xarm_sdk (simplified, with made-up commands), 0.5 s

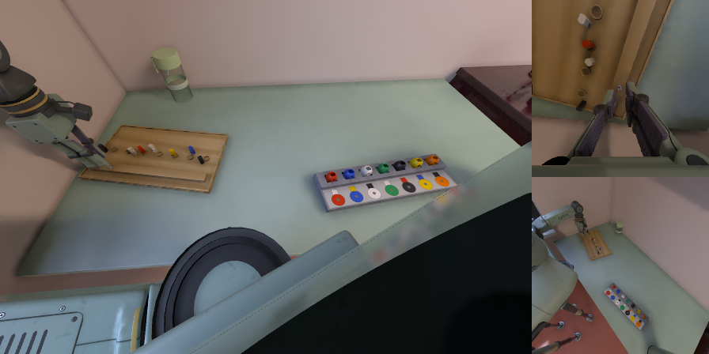R 676 228 74, 0 0 -100, -96 28 0, 16. Base. Head -27 57. Camera 218 -32 429, 48 -24 -84, -45 -89 0
arm.set_servo_cartesian([676.2, 228.2, 73.6, 179.9, -0.3, -106.3])
arm.set_gripper_position(117)
base.move(0.0, 0.0, 0.0)
head.move(-26.9, 57.2)

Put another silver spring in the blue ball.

arm.set_servo_cartesian([680.3, 232.9, 70.6, 180.1, 0.2, -106.2])
base.move(0.0, 0.2, 0.0)
